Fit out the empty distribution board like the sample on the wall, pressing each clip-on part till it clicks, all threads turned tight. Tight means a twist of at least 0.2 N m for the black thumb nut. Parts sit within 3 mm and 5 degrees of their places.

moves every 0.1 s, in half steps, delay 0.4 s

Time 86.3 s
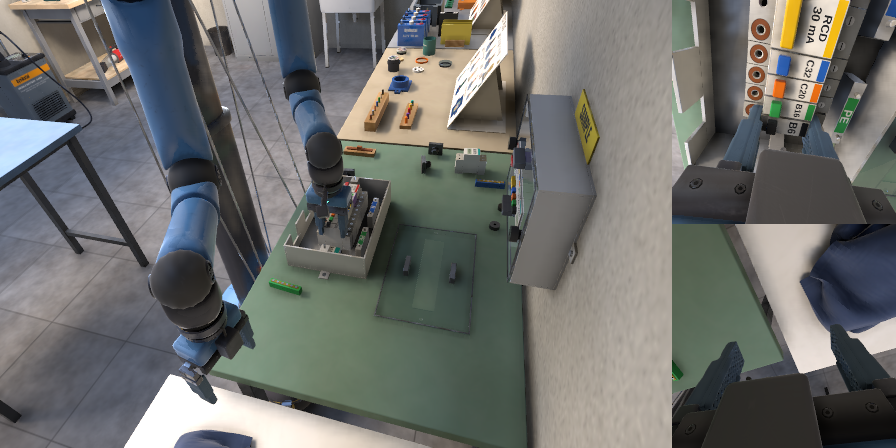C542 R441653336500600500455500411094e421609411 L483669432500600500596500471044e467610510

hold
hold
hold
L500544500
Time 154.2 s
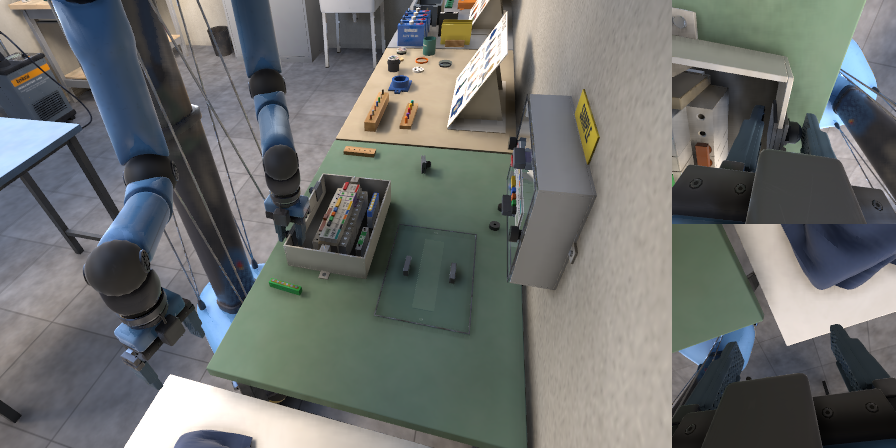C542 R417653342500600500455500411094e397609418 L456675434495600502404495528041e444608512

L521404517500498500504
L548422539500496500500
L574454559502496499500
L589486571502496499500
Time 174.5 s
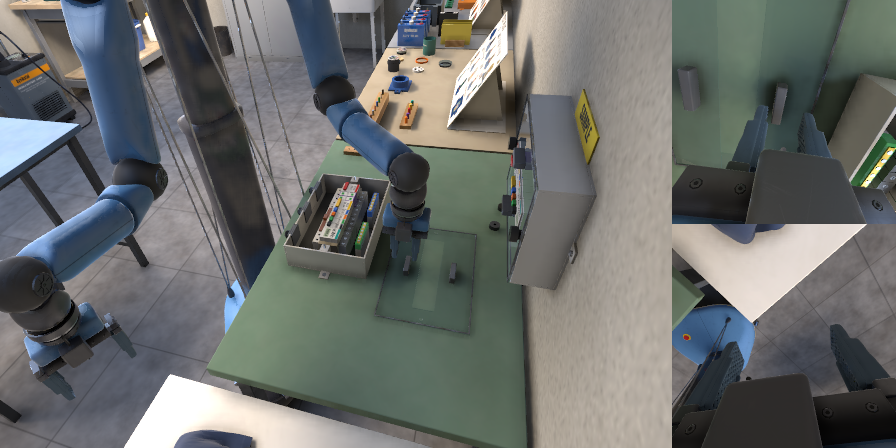C542 R385653337500600500427500431094e392609416 L525673412500600501404500529034e490605482

L502538499
L502540499498500501500
L502532499498500501466
L500518500
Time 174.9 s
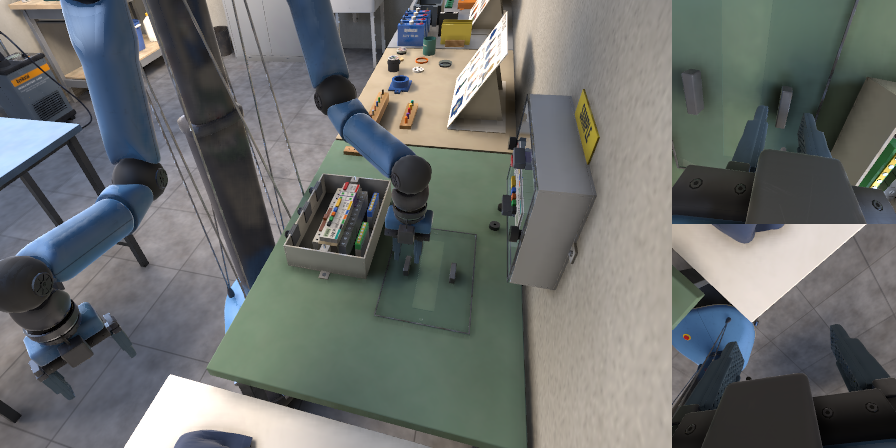C542 R385653338500600500427500431094e392609416 L525674412500600500404500529034e490605482

hold
L498500501
hold
hold
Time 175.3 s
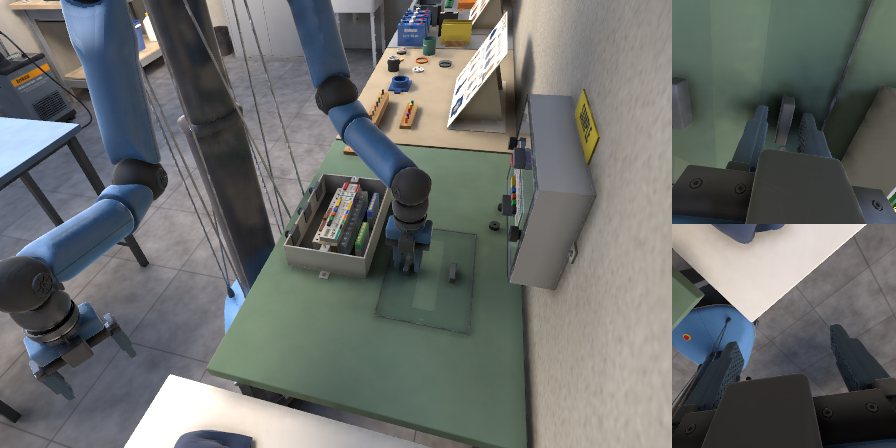C542 R385653337500600500427500432094e392609416 L526682412500600500404500529034e490604481

hold
hold
L500494500
L500472500
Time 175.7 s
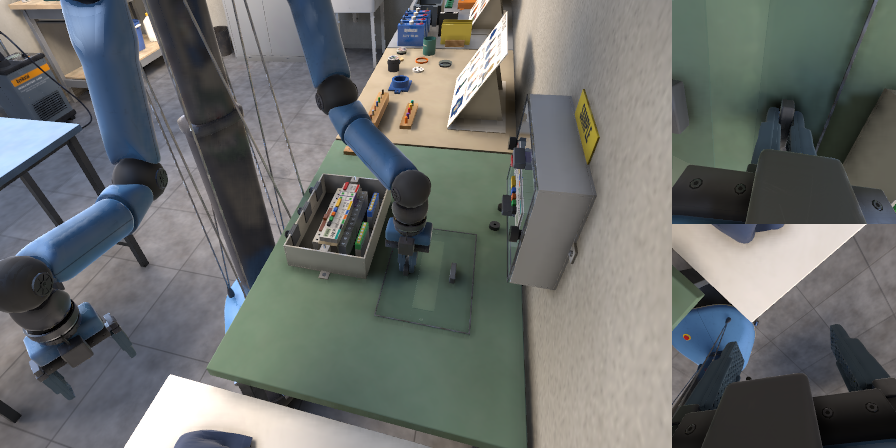C542 R385653337500600500427500432094e392609416 L526682412500600500404500529011e490604481

L499442502
L485412512
L465400526
L439422549
L417454568
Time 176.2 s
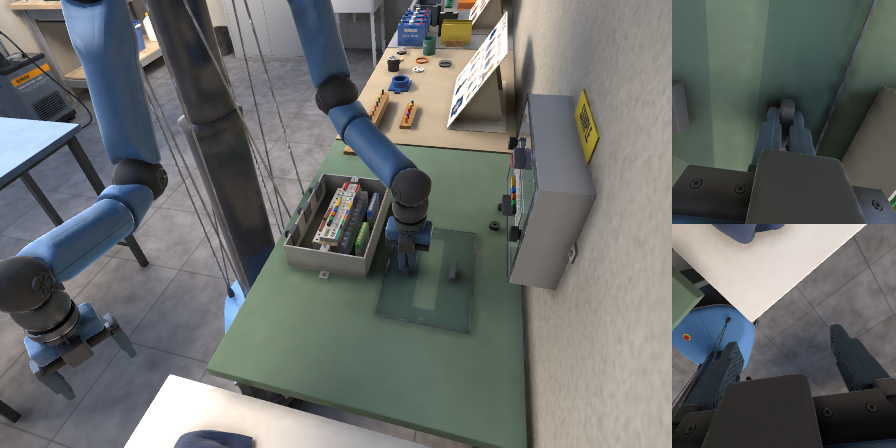C542 R385653337500600500427500432094e392609416 L526678412500600500404500529011e490605483

L405480577
L403494578
L401500580
L401502580
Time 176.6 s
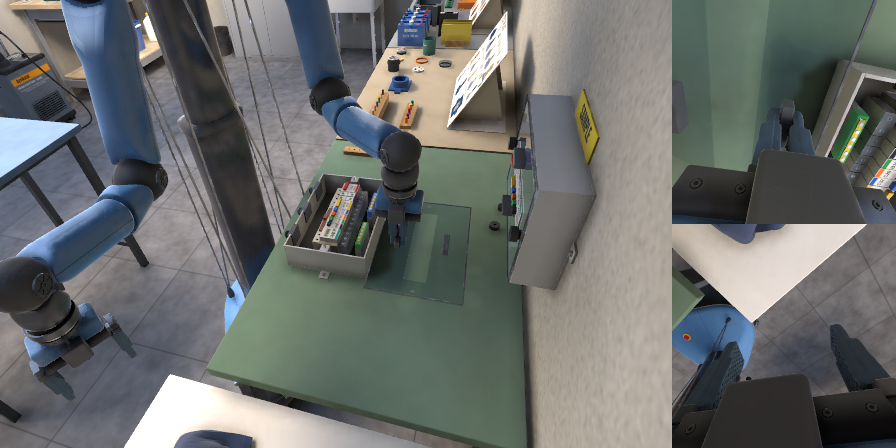C542 R385653337500600500427500432094e392609416 L516661419500600499404500529011e482610495

L403502578
L410500574
L429500558
L451500540
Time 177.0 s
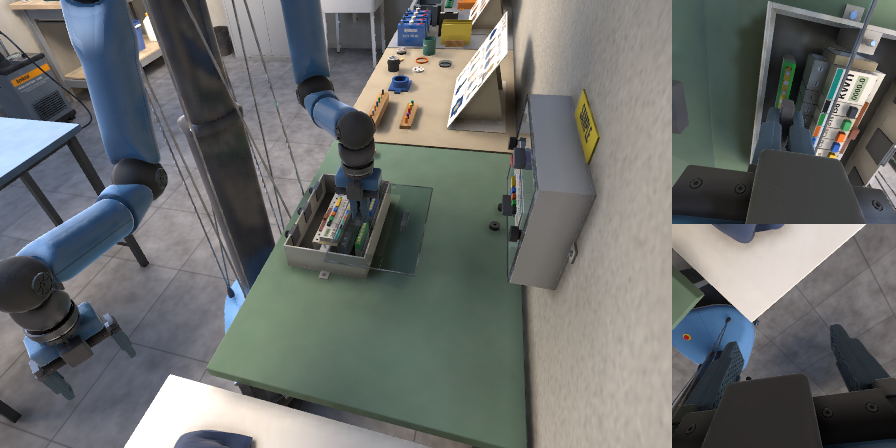C542 R385653337500600500427500432094e392609416 L495659436500600499404501529011e473613516

L474500519
hold
L500500500
hold
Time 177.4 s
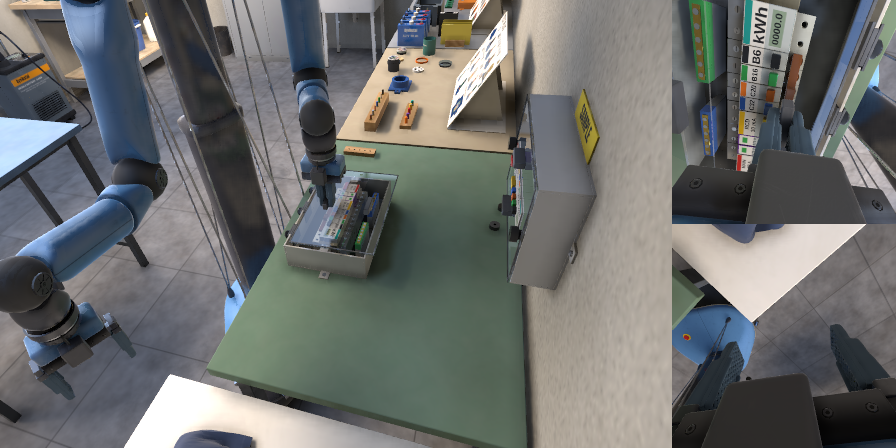C542 R385653338500600500427500431094e392609416 L477659450500600500404500529011e472612530

hold
hold
hold
L498500501
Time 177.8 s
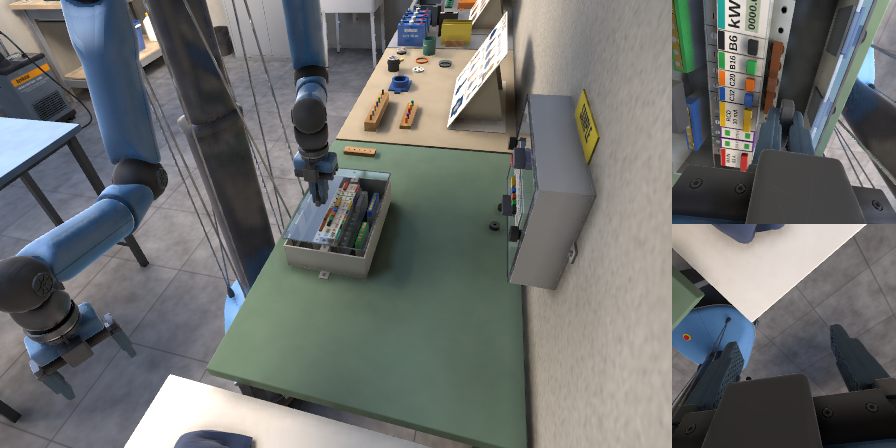C542 R385653337500600500427500431094e392609416 L476659452500600500404500529011e472612531

hold
hold
hold
L501508502499500498500
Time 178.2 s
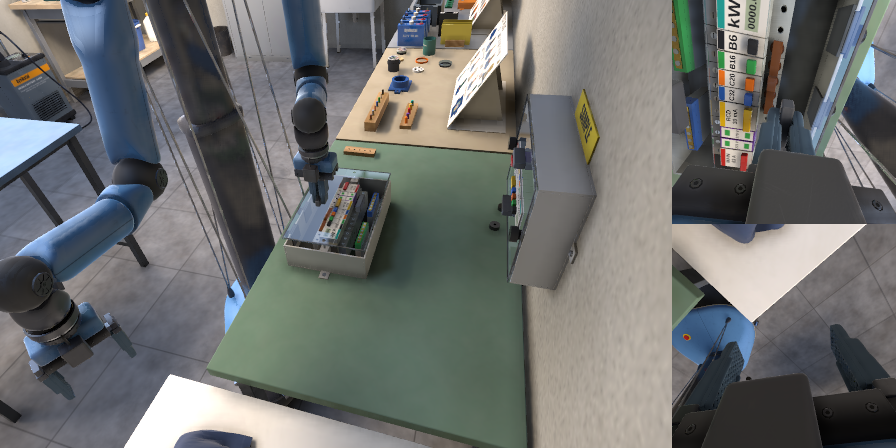C542 R385653338500600500427500432094e392609416 L475659452500600500404500529011e472612531

L502518501
L502520499
L500516500
L500514500
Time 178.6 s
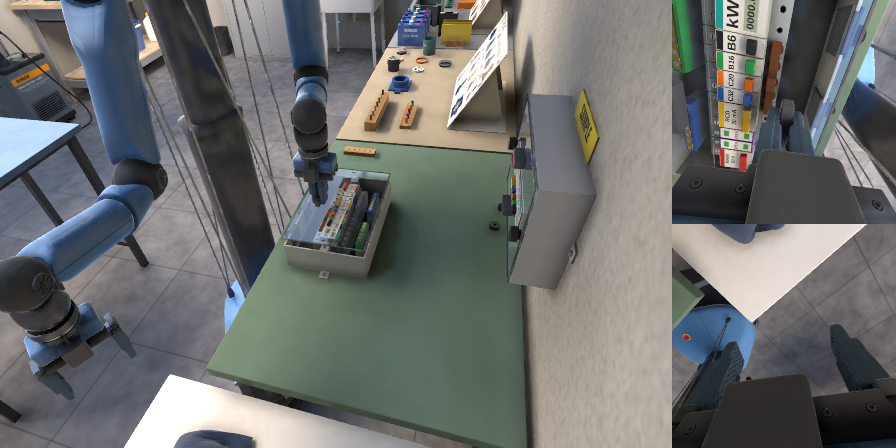C542 R385653337500600500427500432094e392609416 L475660452500600500404500529011e472612532

L500512500
L500506500
hold
hold
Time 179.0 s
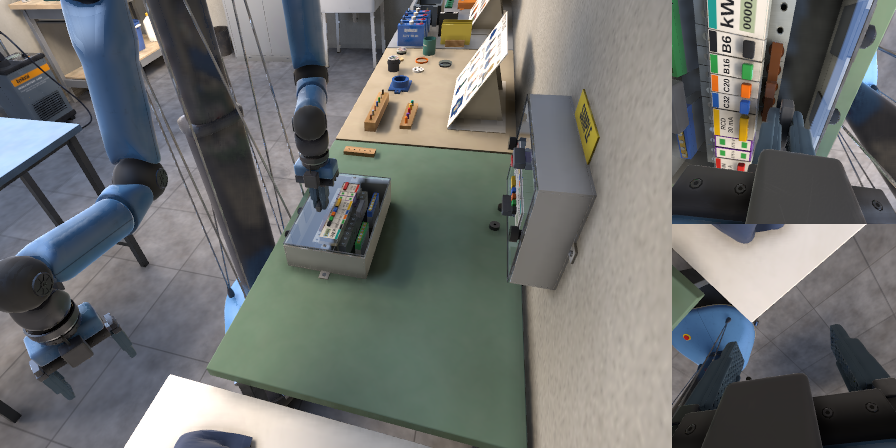C542 R385653337500600500427500432094e392609416 L475665452500600500404500529011e472612532

L501504502500500500515
L501502502
hold
L500500500
L500498500
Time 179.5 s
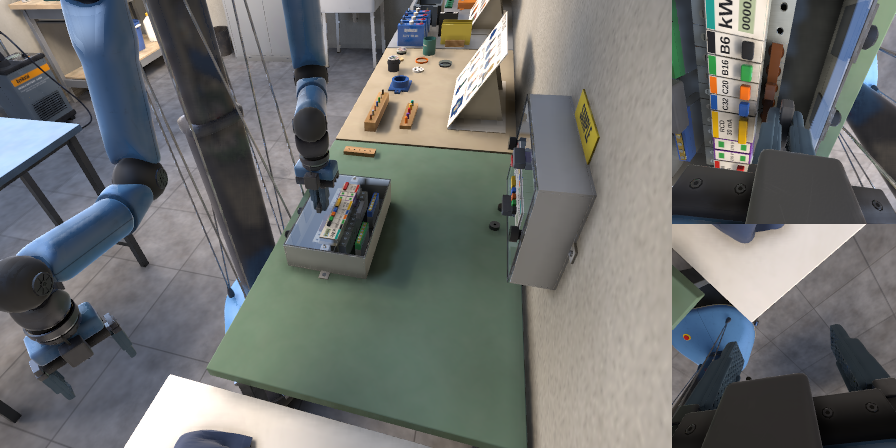C542 R385653338500600500427500432094e392609416 L476665452500600500404500529011e472612532

L500496500
hold
L500492500
L504468501
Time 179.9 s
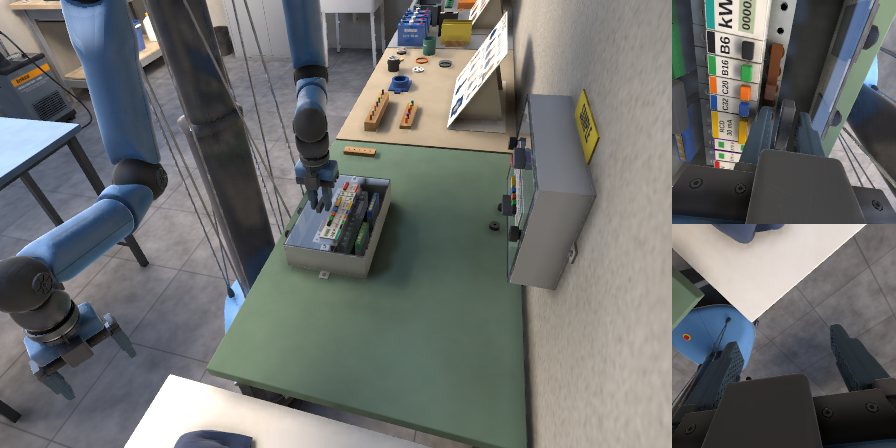C542 R385653338500600500427500432094e392609416 L476665452500600500404500529026e472612532

L515444500499498498516
L548434495497490497500
L585438492495480497500
L611460491493474498500
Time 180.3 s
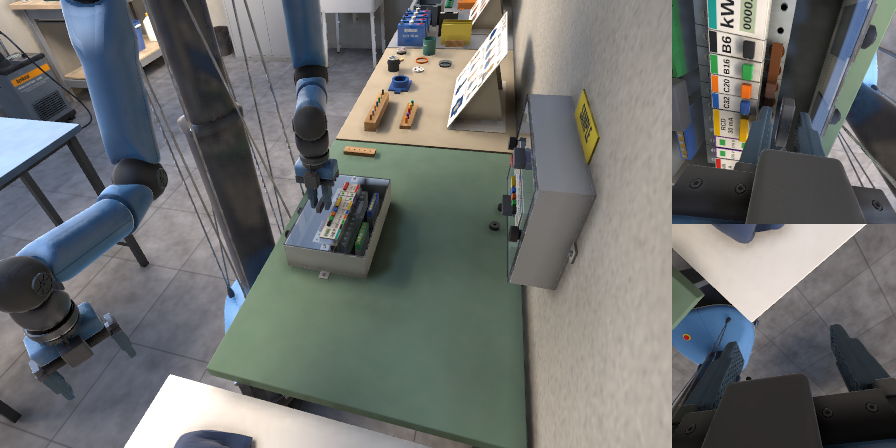C542 R385653337500600500427500432094e392609416 L476661452500600500404500529026e472612532

L624484492493472498500
L628498491493472498500
L629500488493472496500
L630500490493472496500
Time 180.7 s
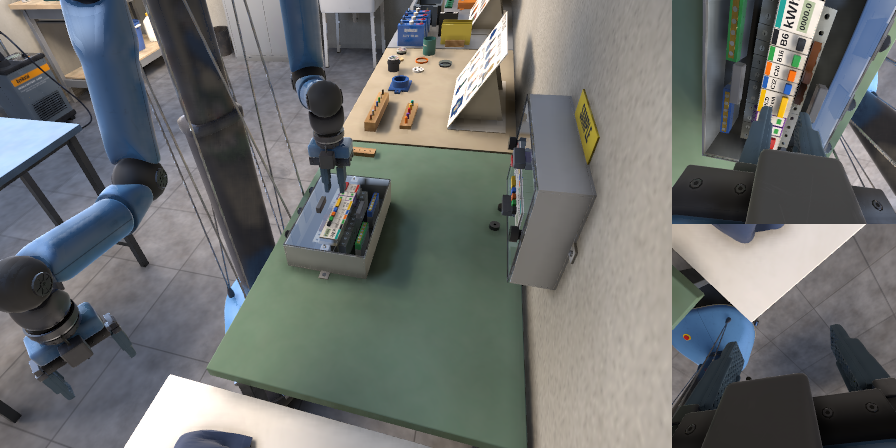C542 R385653338500600500427500432094e392609416 L492649451502600496401503516037e469612527

L630500490491470496500
L630500490491470498500
L632500490491472498500
L632500490491472498500
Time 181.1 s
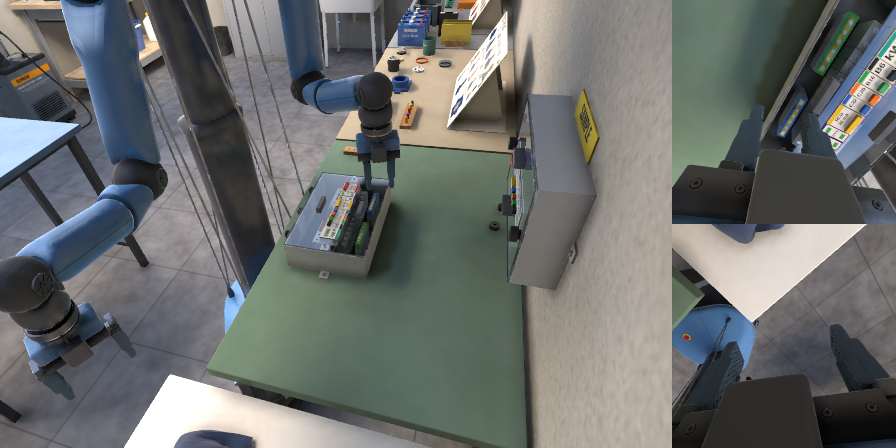C542 R385653337500600500427500432094e392609416 L520649448504600491400504495042e473613516

L630500490491472498500
L625506489491472498500
L617518490492472500500
L593548492492478500500
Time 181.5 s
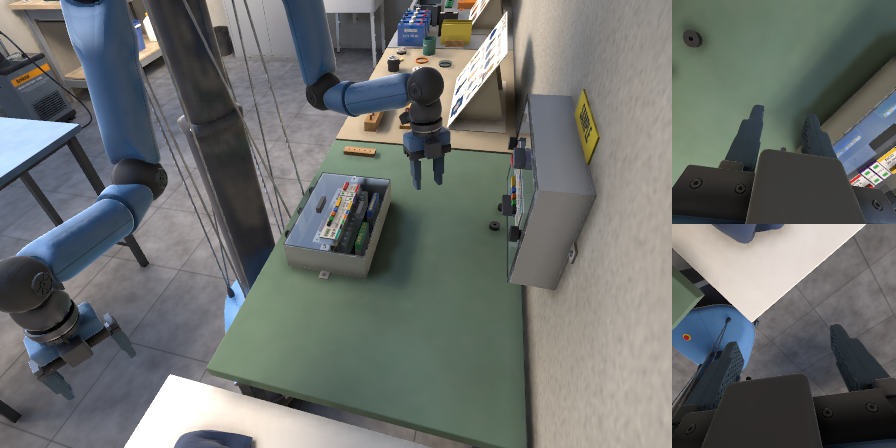C542 R385653337500600500427500432094e392609416 L548649446507599486404503474042e485611505

L565578495494486500500
L546594494
L537588490499498498500
L534564489
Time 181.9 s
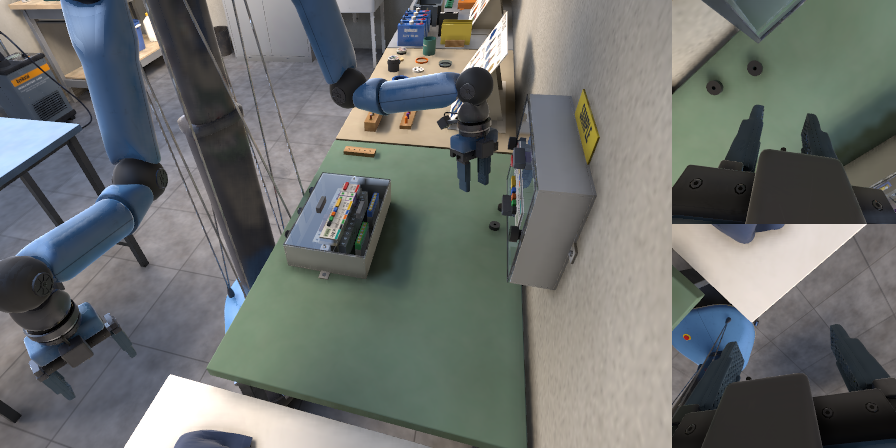C542 R385653337500600500427500432094e392609416 L573654444510598481410500456042e500607498

L532538489
L521518494
hold
hold
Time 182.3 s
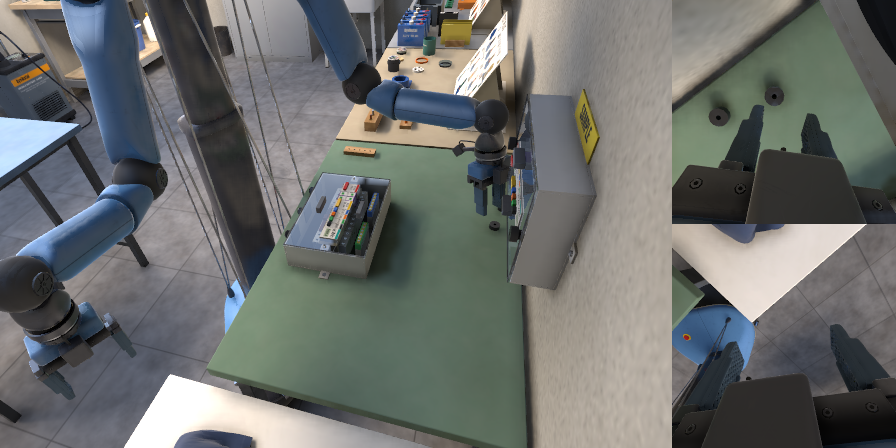C542 R385653338500600500427500431094e392609416 L582671443510598480412500453042e508603495

hold
L499518496
L500534494
L501536496
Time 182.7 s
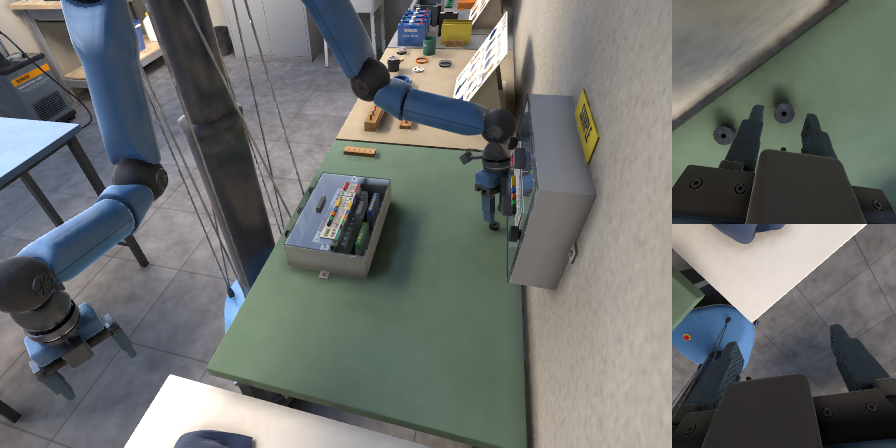C542 R385653337500600500427500431094e392609416 L585674442511597480412500453042e511602493

L501530498498500501471
L502518499
hold
hold
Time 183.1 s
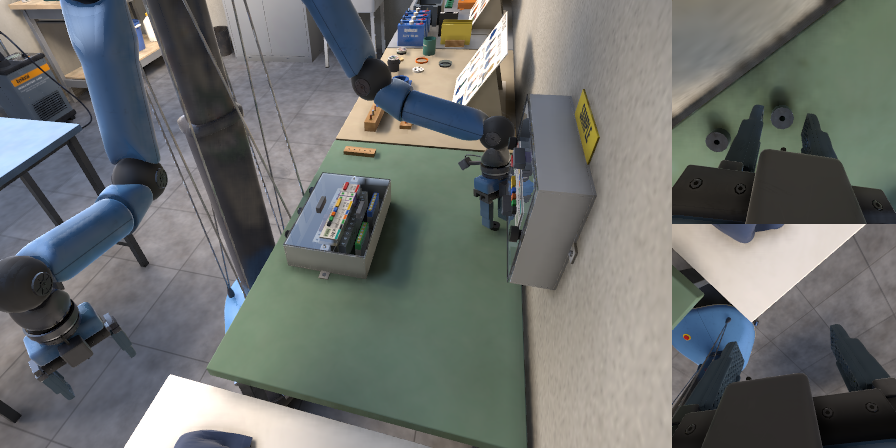C542 R385653337500600500427500432094e392609416 L585679441511598481412500453042e512600492

L498498501
hold
L500494500
L497470505
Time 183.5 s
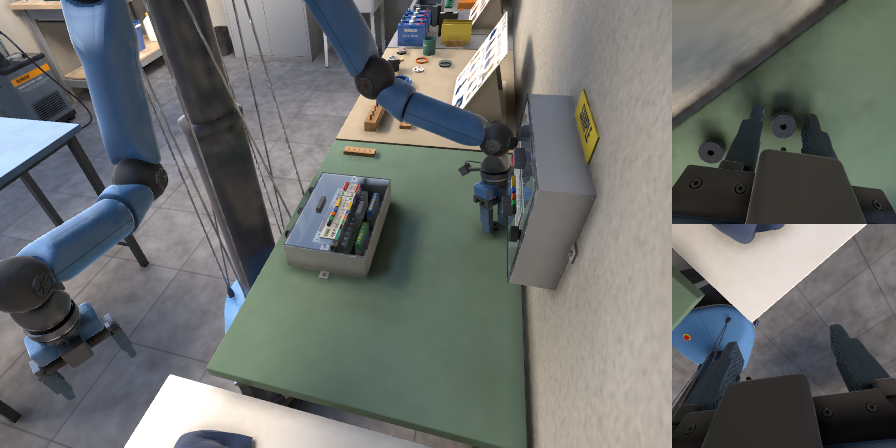C542 R385653338500600500427500432094e392609416 L585682441510597480412500453028e513600492

L490442511500498500500
L472414512500496500500
L451400509502494499500
L418420495502488499500
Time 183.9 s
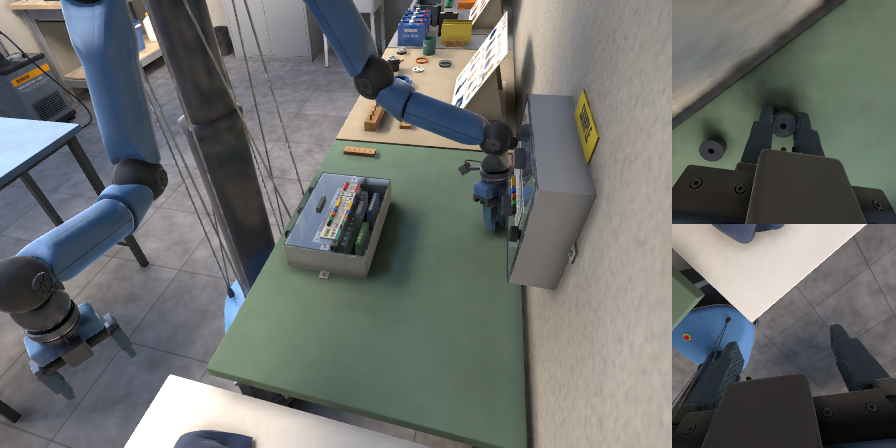C542 R385653337500600500427500432094e392609416 L585679441510597480412500453025e512601493

L392452481501482502500
L378480470501480502500
L377496464501480502500
L376502463501480502500
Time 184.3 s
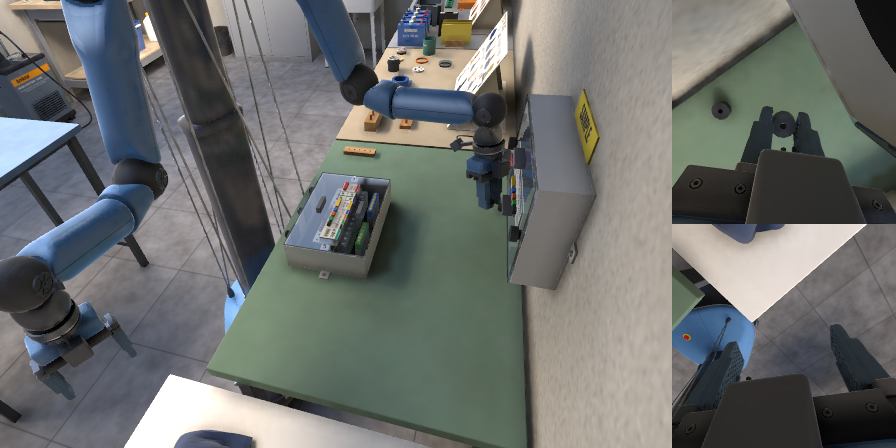C542 R385653338500600500427500432094e392609416 L574660442512597481414501448025e500607498

L374502463501480502500
L374500463501478502500
L374500463500478500500
L374502463498480501500
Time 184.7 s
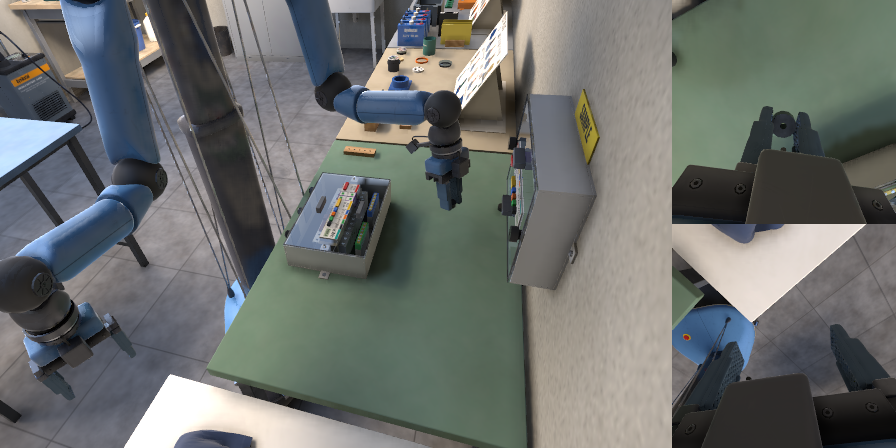C542 R385653337500600500427500432094e392609416 L547658435515598483423501436025e485611503

L374502463498480501500
L376502463501478502500
L376502463501478502500
L377500464498480501500
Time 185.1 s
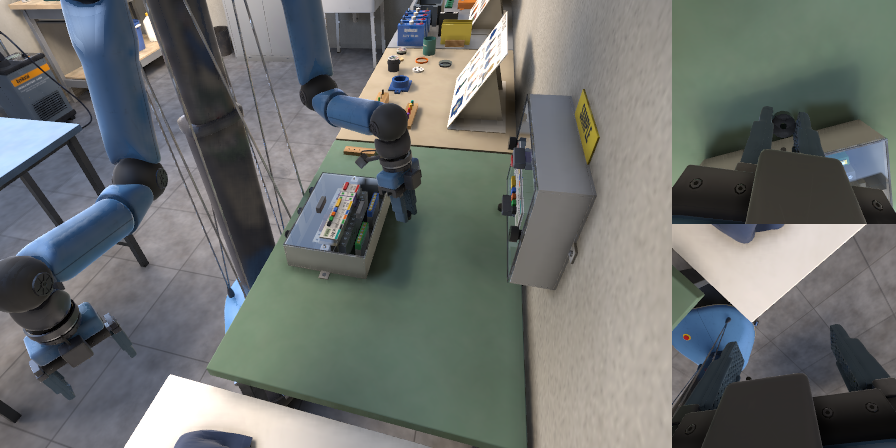C542 R385653338500600500427500431094e392609416 L520658428517597486435501424025e476613508

L384500467498482501500
L406502473498484501500
L435500480500488500500
L466500488
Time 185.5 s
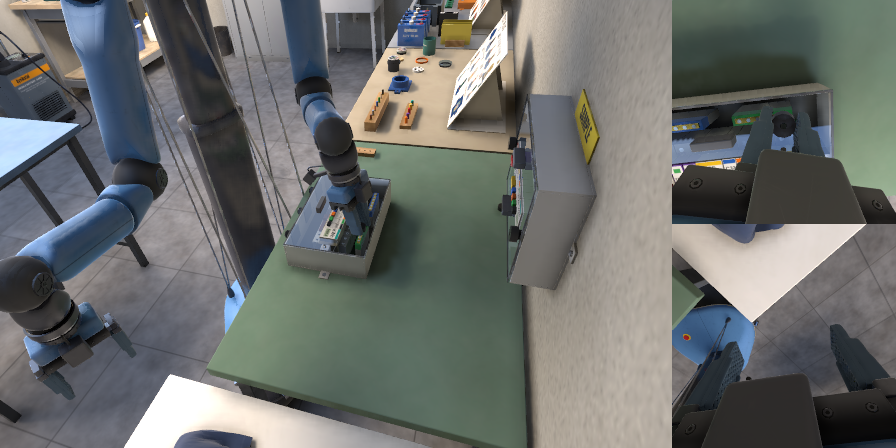C542 R385653337500600500427500432094e392609416 L493658420520597489448501415025e474612505

hold
hold
hold
hold
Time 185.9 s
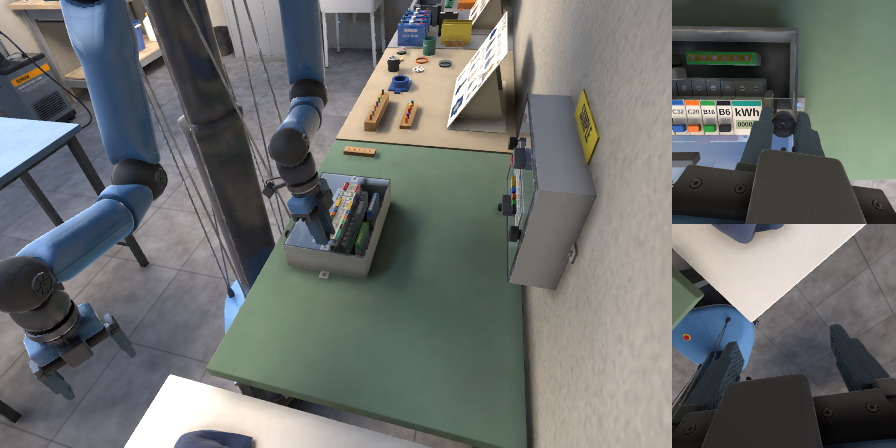C542 R385653337500600500427500432094e392609416 L478658415521597490455501411025e471612501

hold
L501510502501500502500
L501520502
L501520502499500502500
L501514502499504502500
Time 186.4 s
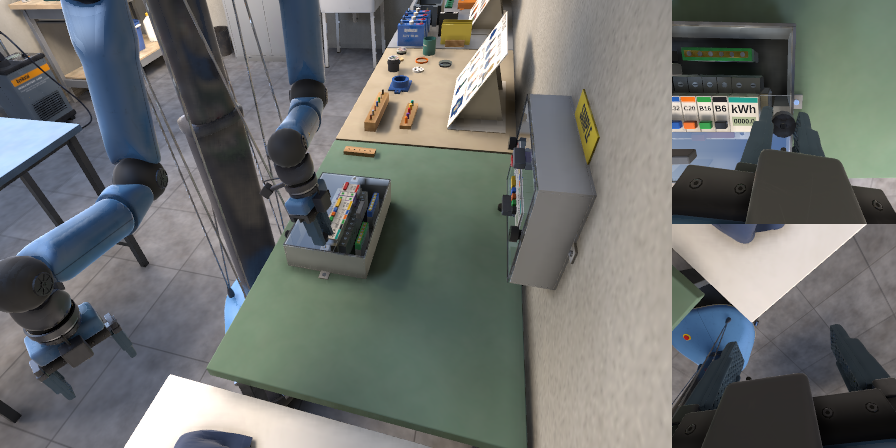C542 R385653338500600500427500432094e392609416 L478658415521597490455500411025e472612500

L499508498500530500500
L497502497499556498500
L497500497499566498500
L496500499500570500500
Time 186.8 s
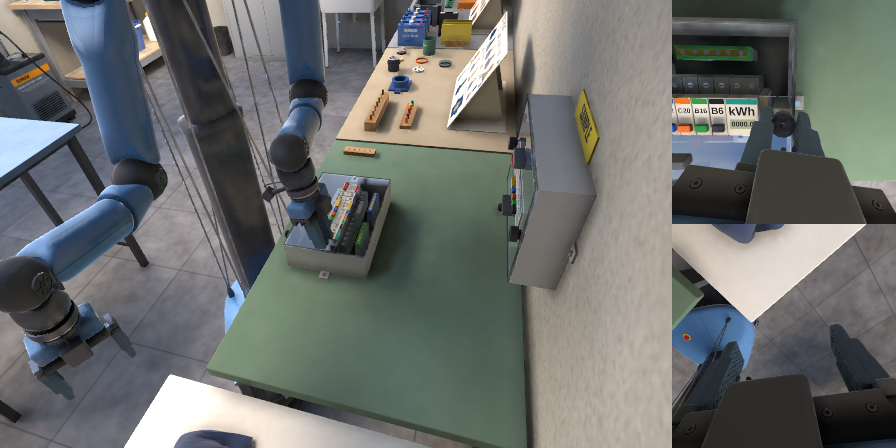C542 R385653337500600500427500432094e392609416 L478662416519598490455499411025e472612502

L496500501500570500500
L497500503500570500500
L499502502500570500500
L499502504500570500500
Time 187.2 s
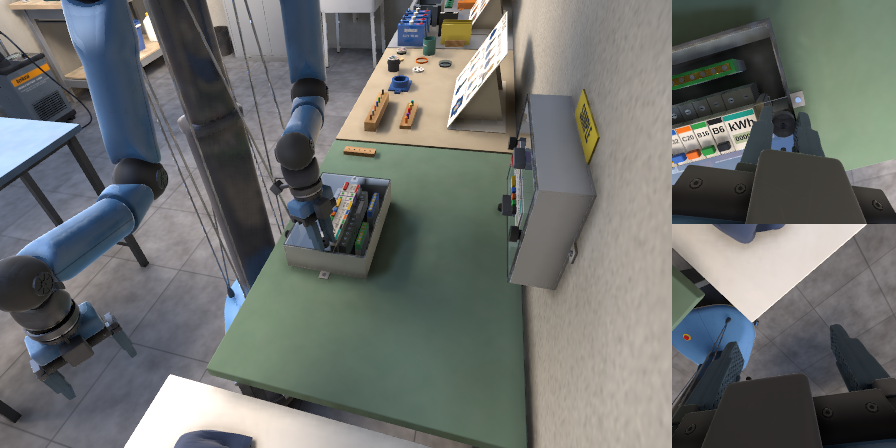C542 R385653338500600500427500431094e392609416 L478662416514598483424499435025e472612506

L501502502500570500500
L502502501500570500500
L502502499500568500500
L501502498500568500500
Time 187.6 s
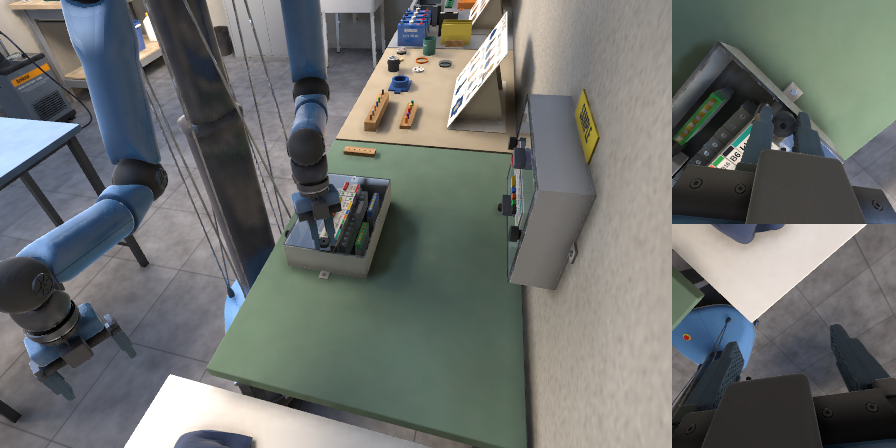C542 R385653337500600500427500432094e392609416 L478662415503598478402499483025e473613508

L500504500498570501500
L498506501498570501500
L499506502500570500500
L501504502499564498504
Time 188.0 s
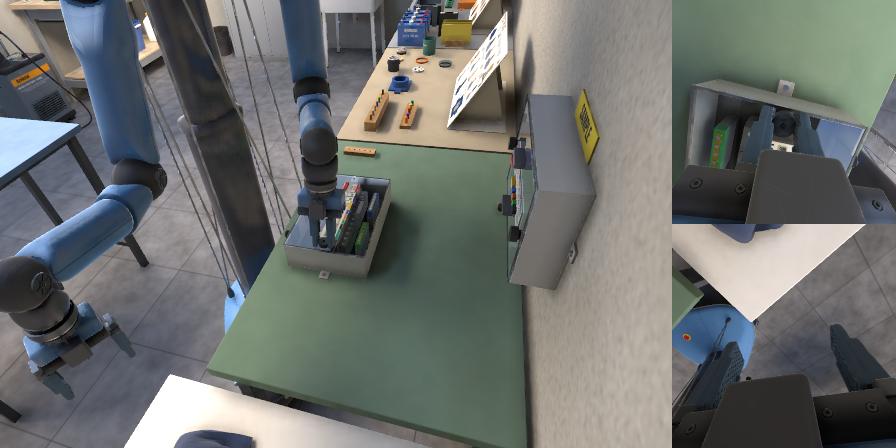C542 R385653338500600500427500432094e392609416 L478662415492598479406499534025e474612506

L501498502499540498500
L500492500
hold
hold
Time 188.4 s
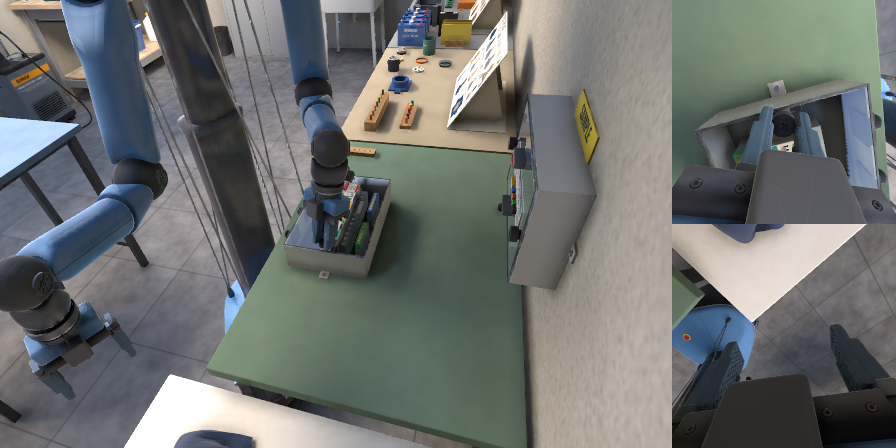C542 R385653338500600500427500431094e392609416 L478662416482597485436500576025e475612502

hold
hold
hold
hold
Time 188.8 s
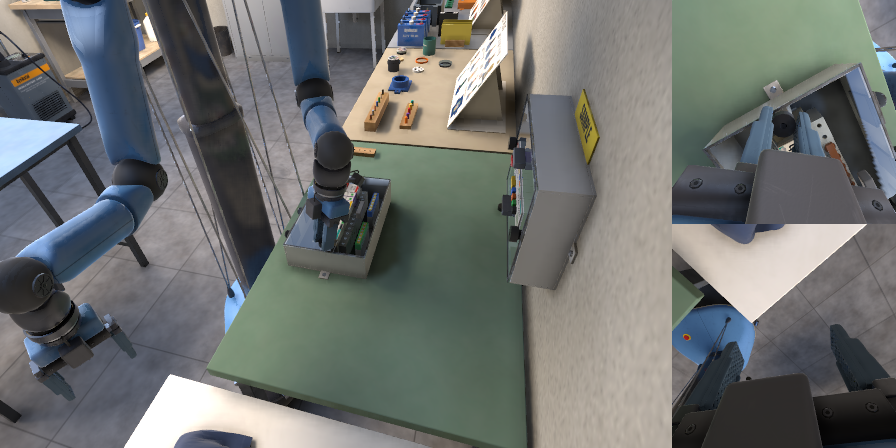C542 R385653337500600500427500431094e392609416 L478662416481597488445500583025e475612502

L500494500500500500510
L500498500500500500508
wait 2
L500496500
L501492504
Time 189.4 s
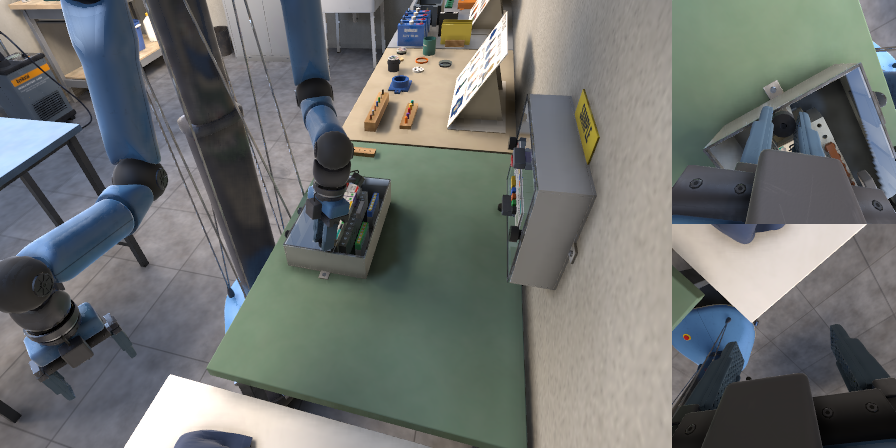C542 R385653337500600500427500431094e392609416 L478662416481597488445500583025e475612501

L505472505500498500500
L517452508502492499509
L545446523506472500500
L578452537510452499500
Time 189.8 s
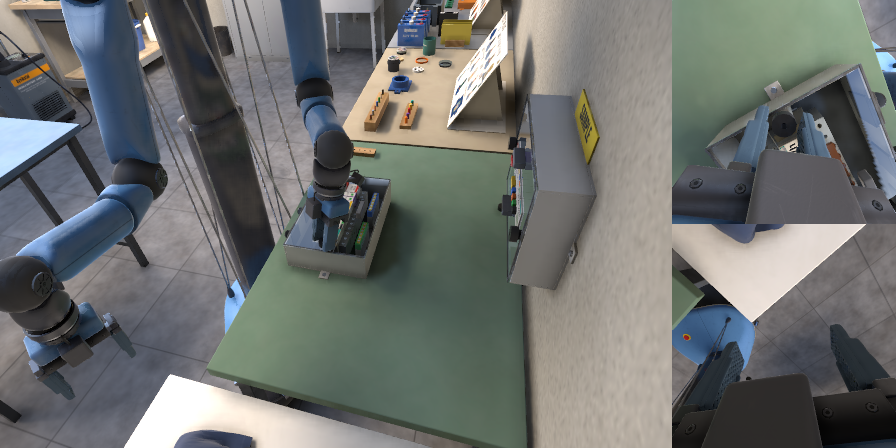C542 R385653337500600500427500432094e392609416 L478662415481597488445500583033e475612501

L599472546512440499500
L608490550514432498500
L611500551512430499500
L613502551512430497500
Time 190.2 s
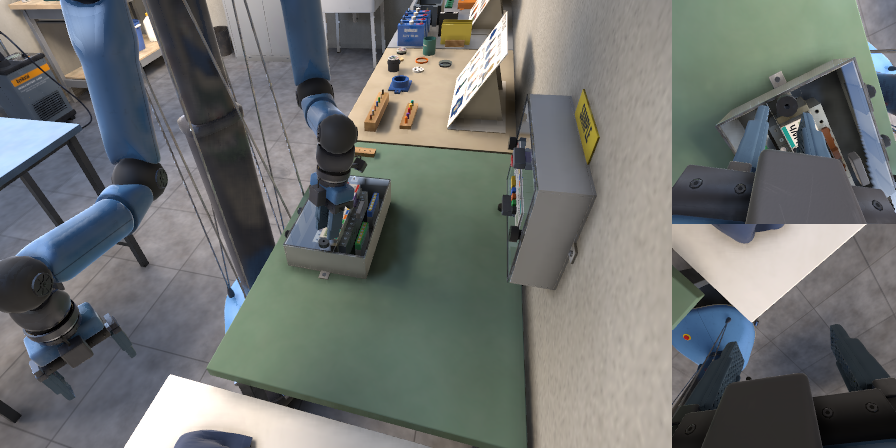C542 R385653337500600500427500432094e392609416 L485652419483598488433498574033e476612502

L613502551512428497500
L613502551509428496500
L613500551507430496500
L613502553507430494500
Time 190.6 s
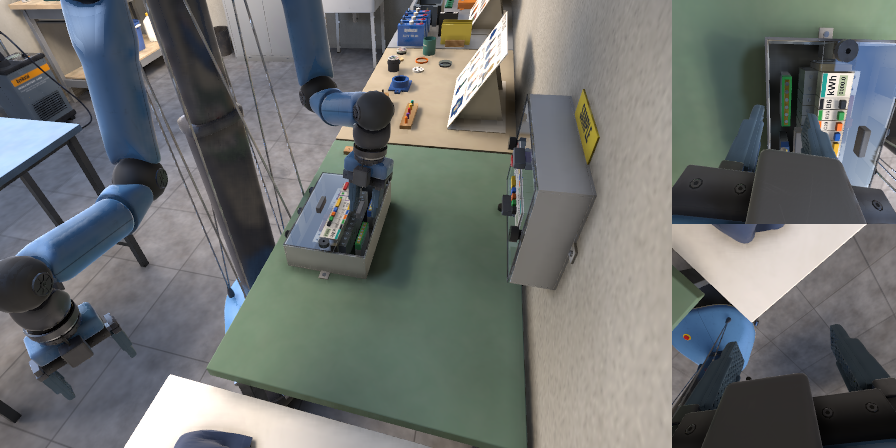C542 R385653338500600500427500431094e392609416 L508649430489599489406493532042e479612504

L613502553505428495500
L613502553503428495500
L613502553503428495500
L613500551502430493500
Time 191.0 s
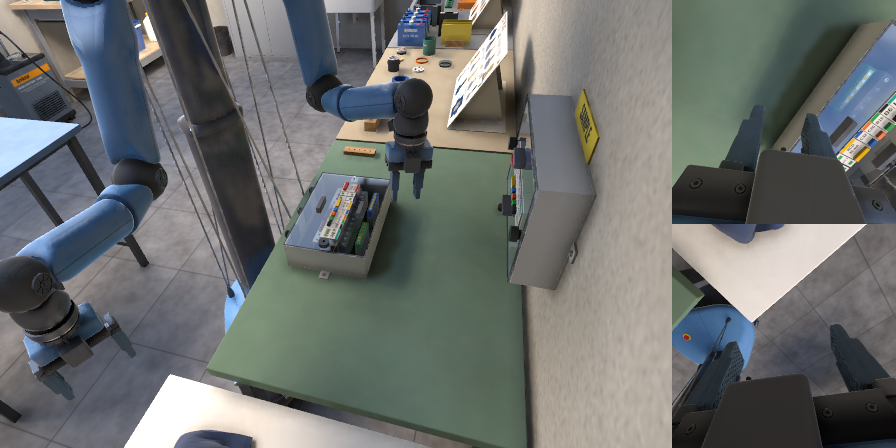C542 R385653337500600500427500432094e392609416 L533649441496600492402495479042e484611503

L614500548500430492500
L617502543498434492500
L620502532498444494500
L616506517498458494500
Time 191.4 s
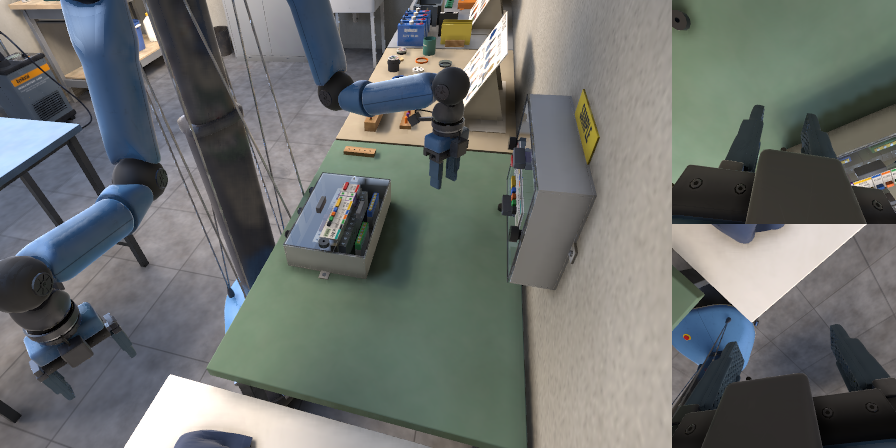C542 R385653338500600500427500432094e392609416 L557650452503600494427498432042e494609501

L595532500499476496500
L569564488
L538586488
L515594494499500498500
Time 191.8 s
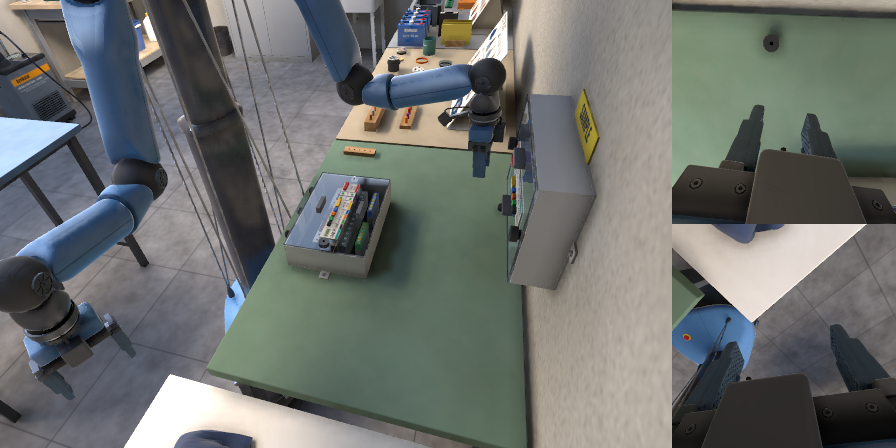C542 R385653338500600500427500432094e392609416 L583650460510599496464500407042e509604498

L501582498
L498558499
L498530501
hold
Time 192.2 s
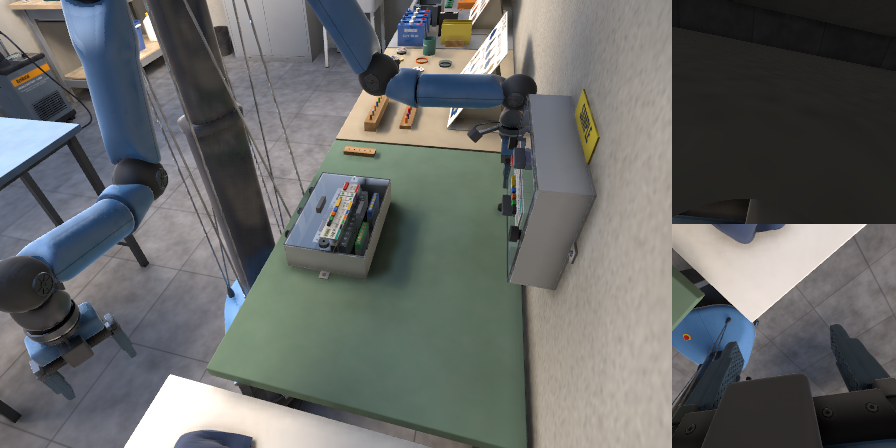C542 R385653337500600500427500431094e392609416 L595665458510599497471500404042e518598495

hold
hold
hold
hold
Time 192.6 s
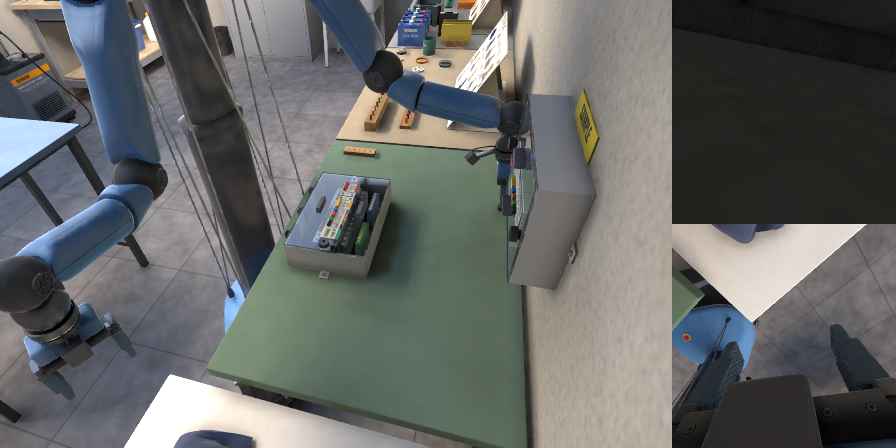C542 R385653338500600500427500431094e392609416 L595675458511599496471500404042e519597494

L501500498
hold
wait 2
L499510502502500508500
L499520502506500515500
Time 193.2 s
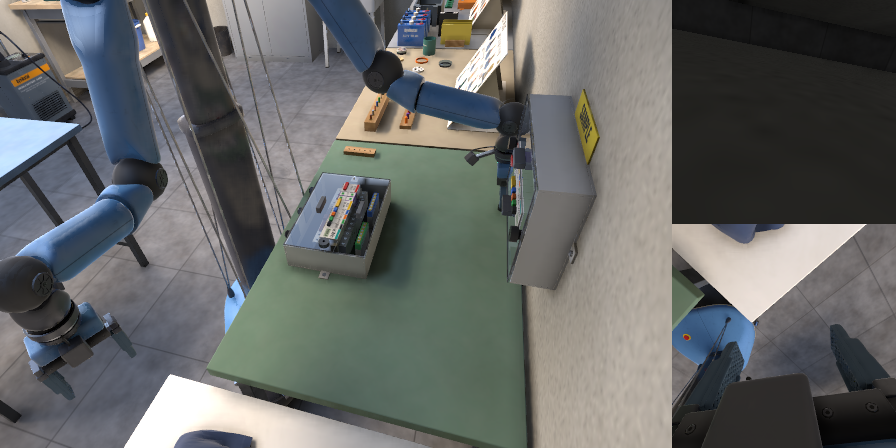C542 R385653338500600500427500432094e392609416 L595675458511599496471500404042e519597494

L499526502507500517500
L499528502504500514471
L499518502
hold
